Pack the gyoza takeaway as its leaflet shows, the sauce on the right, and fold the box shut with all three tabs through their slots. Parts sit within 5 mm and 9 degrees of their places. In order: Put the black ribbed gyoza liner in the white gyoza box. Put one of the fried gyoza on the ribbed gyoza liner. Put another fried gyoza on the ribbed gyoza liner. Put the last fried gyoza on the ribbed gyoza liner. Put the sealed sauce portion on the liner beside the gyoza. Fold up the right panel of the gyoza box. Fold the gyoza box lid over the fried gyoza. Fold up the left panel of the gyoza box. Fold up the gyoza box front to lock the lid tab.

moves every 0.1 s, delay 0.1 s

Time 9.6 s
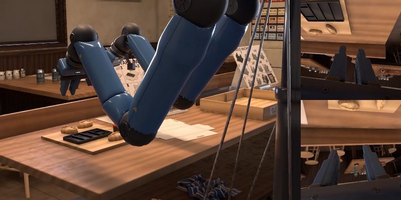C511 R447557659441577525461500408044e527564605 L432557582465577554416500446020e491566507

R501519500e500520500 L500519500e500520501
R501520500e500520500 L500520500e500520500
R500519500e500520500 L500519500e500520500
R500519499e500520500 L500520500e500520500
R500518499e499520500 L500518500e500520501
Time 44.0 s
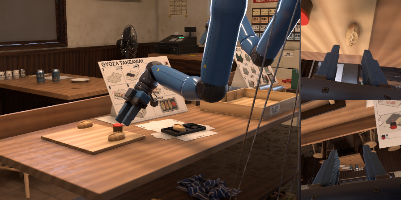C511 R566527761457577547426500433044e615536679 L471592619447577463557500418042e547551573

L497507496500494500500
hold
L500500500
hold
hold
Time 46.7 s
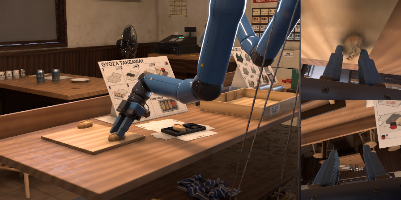C511 R566527761457577547426500433044e615536679 L467601615450577460563500423030e544551575

L500500500500500500497
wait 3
L500500500500500500497
L500500500500500500496
L500500500500500500508
hold
L500499500500500500508
hold
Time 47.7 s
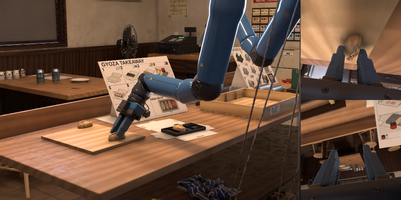C511 R566527761457577547426500433044e615536679 L467601616450577459563500423025e544550575

hold
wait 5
L500489500500503500500
L501478501500506500500
L507474505500510500500
L514475509500514500500
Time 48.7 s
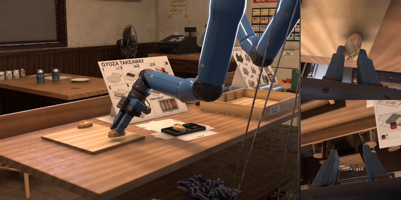C511 R566527761457577547426500433044e615536679 L467597616448577462560500420025e545551574

L520484513500517500500
L525494516500518500500
L527499518500518500500
L527500518500517500500
L527500518500517500500
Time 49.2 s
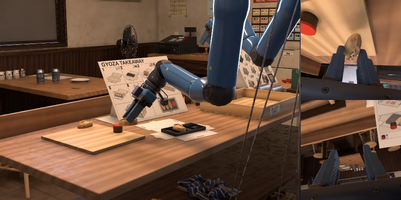C511 R566527761457577547426500433044e615536679 L479589623439577480532500405025e553553566

L528500518500518500500
L529500518500518500500
L529500518500517500500
L528500518500517500500
L528501518500518500500
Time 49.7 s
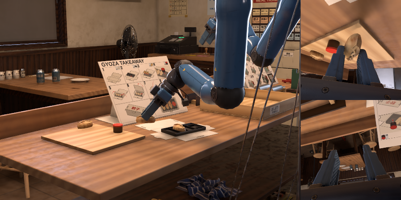C511 R566527761457577547426500433044e615536679 L494589634435576501499500400025e557553558

L529501518500518499500
L529500518500517499500
L529499518501517500500
L530500518501518500500
L530500517500518500500
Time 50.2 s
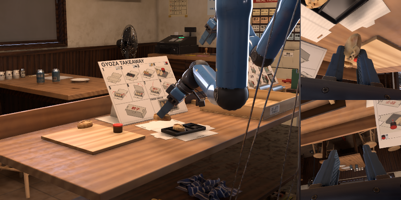C511 R566527761457577547426500433044e615536679 L510590644439576522466500406025e558553552

L530500517500518500500
L530500518500518499500
L529500518500517499500
L528502517500517500500
L526505515500517500500
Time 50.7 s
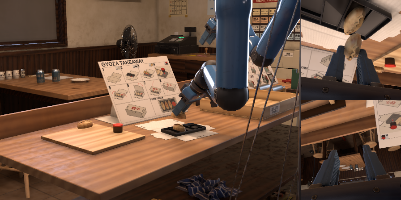C511 R566527761457577547426500433044e615536679 L527590654450577541436500423025e558553550

L518507512500515500500
L510509508501511499500
L504507503501506499500
L501502500500502500500
hold
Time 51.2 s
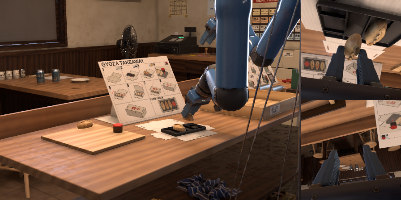C511 R566527761457577547426500433044e615536679 L535593660462576552420501440025e558553549

hold
L499507501
L498515502
L498518502
L499516502
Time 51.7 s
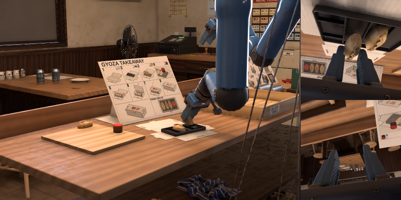C511 R566527761457577547426500433044e615536679 L535597660461577551420500440025e558553550

L499513501
L500510500
hold
L500501500500500500510
L500500500500500500505
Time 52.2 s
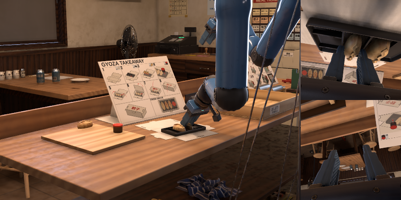C511 R566527761457577547426500433044e615536679 L535603661461577552420500440025e558553550

hold
hold
hold
hold
hold
hold
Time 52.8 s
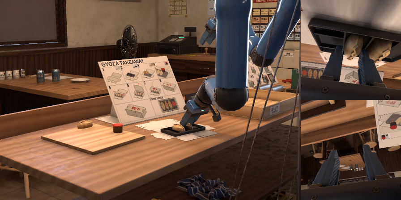C511 R566527761457577547426500433044e615536679 L535603661461577552420500440030e558553550

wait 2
L502488498500502500500
L502475496499504500500
L496466494499507500500
L487462495498510500500
L473466498498512500500
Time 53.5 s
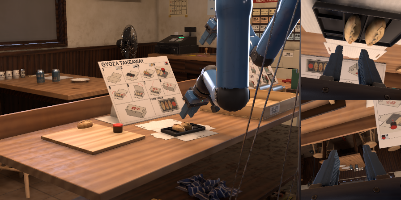C511 R566527761457577547426500433044e615536679 L534592659466577554415499447030e558553548

L460473502498514500503
L454478503498514500500
L453478503498514500505
L454478502498514501500
L454478501497514501506
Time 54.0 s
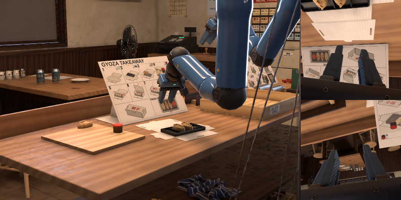C511 R566527761457577547426500433044e615536679 L511577659481579558404499471034e558553556

L454478501497515500500
L454478502498515500500
L454478502498514500500
L454478502497514501500
L454478501497514501503
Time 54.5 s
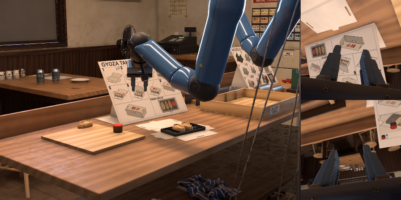C511 R566527761457577547426500433044e615536679 L485565660498582557400498499036e541550573

L454478501498514500504
L454478501498514500500
L454478501498514500500
L454478500497514500500
L454477500497514500500
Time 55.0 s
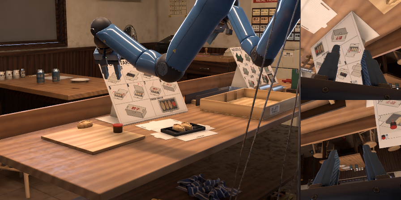C511 R566527761457577547426500433044e615536679 L460553661513584552404499527040e515537587

L454477501498513501500
L455478501498513501504
L462481500498512500500
L469484500498509500500
L473488500499507501500
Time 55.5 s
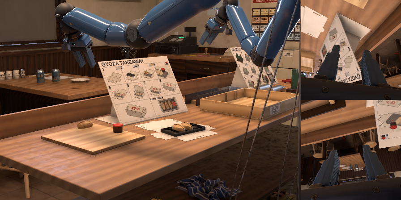C511 R566527761457577547426500433044e615536679 L436542661526586544414501550040e491510596

L484492499499505501500
hold
hold
hold
hold
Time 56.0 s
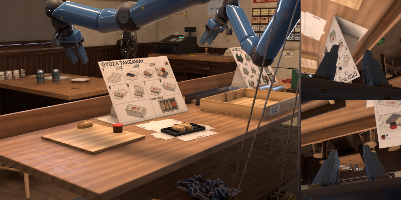C511 R566527761457577547426500433044e615536679 L431539661528587541417501555044e484496598

hold
B499502498
B496509492
B491520484
B487529477
B485536471
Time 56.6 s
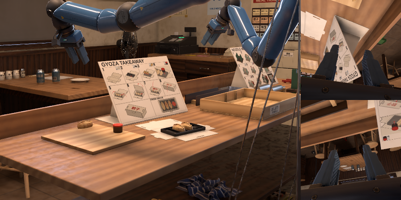C511 R569528759458577548424500435044e616536674 L431540662529587540418501557044e483497597

B483542467
B481544465
B482543465
B484540467
B486535472
